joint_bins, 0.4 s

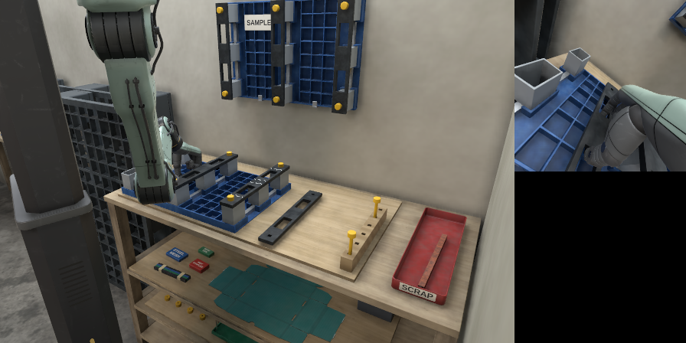R joints -65 11 95 -25 -79 42, 375 478 859, 0 0 -100, 92 38 0, 45, tips 19 11 149, 20 99 150, 8 52 85, -13 49 75. Torso joints 705. Base. Camera -136 -790 1447, 51 76 -40, 83 -56 -3

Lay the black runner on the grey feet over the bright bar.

122 138 137 127 109 125 68 128 120 130 127 134 131 128 128 124 128 128 126 128 128 128 128
